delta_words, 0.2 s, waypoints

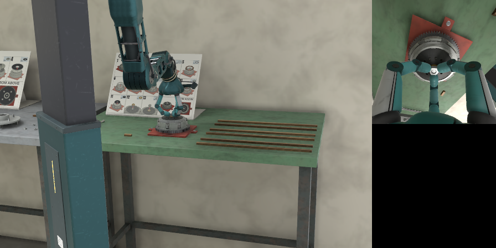R -67 491 1929, 0 100 0, -44 0 -90, 16, tips 0 -16 137, 14 8 137, -14 8 137. Base. Camera 1404, -1 26 96, 100 3 0

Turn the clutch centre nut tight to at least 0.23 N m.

R right 0 cw 3 close 16t500505496i493496494m507496494 B500500500
